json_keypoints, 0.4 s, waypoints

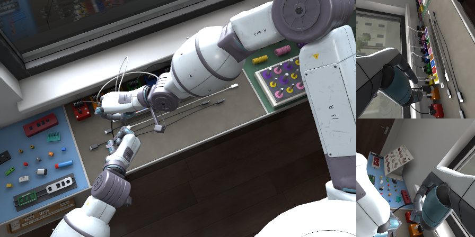R 612 190 269, 15 30 -94, 44 83 34, 0, tips 24 49 134, 28 65 136, 9 56 79. L 567 207 187, 70 27 -67, -42 91 -7, 8, tips 22 -38 153, 24 -79 155, 9 -54 93. Base. Camera 148 151 1299, 34 -14 -93, -39 -92 0
{"right": {"points": [593.8, 154.4, 381.8, 607.9, 182.2, 265.5, 616.8, 198.8, 272.3], "thumb": [24.2, 49.0, 133.8], "index": [27.8, 64.9, 135.6], "middle": [9.0, 56.0, 78.5]}, "left": {"points": [483.0, 174.5, 266.9, 560.7, 219.5, 186.0, 572.4, 194.0, 188.0], "thumb": [21.6, -38.0, 153.2], "index": [23.7, -78.9, 154.6], "middle": [8.9, -54.1, 92.8]}, "base": [0.0, 0.0, 0.000]}

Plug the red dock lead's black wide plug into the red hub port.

{"right": {"points": [593.9, 154.6, 381.6, 608.0, 182.4, 265.3, 616.9, 199.0, 272.1], "thumb": [25.9, 60.1, 127.0], "index": [29.6, 54.5, 128.9], "middle": [9.0, 55.2, 79.2]}, "left": {"points": [491.3, 178.1, 262.5, 570.6, 219.2, 181.8, 578.9, 201.1, 183.2], "thumb": [21.7, -44.0, 153.2], "index": [24.5, -72.8, 154.6], "middle": [8.9, -54.2, 92.9]}, "base": [0.0, 0.1, 0.000]}
